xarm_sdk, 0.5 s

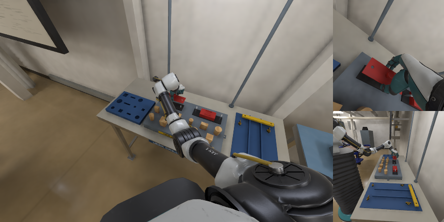R 621 -326 98, 0 0 -100, 66 -75 0, 51, tips 15 13 124, 24 79 126, 6 79 125, -10 42 56, -22 42 51. Base. Head -23 49. Camera 65 -34 672, 61 -25 -75, -39 -92 0
arm.set_servo_cartesian([621.2, -326.0, 98.2, -179.9, 0.0, 41.7])
arm.set_gripper_position(451)
arm.move_thumb(14.8, 13.0, 124.4)
arm.move_index(24.0, 78.9, 125.5)
arm.move_middle(6.2, 79.0, 125.5)
arm.move_ring(-10.4, 42.2, 55.9)
arm.move_little(-21.9, 41.7, 50.6)
base.move(0.0, 0.0, 0.0)
head.move(-22.8, 48.7)

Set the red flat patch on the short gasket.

arm.set_servo_cartesian([621.4, -322.8, 58.2, -180.3, -0.2, 42.2])
arm.set_gripper_position(322)
arm.move_thumb(15.9, 31.8, 121.7)
arm.move_index(22.5, 69.4, 124.5)
arm.move_middle(5.5, 69.5, 123.5)
arm.move_ring(-10.6, 42.4, 55.6)
arm.move_little(-21.5, 41.7, 50.5)
base.move(0.1, 0.1, 0.0)
head.move(-22.7, 48.7)
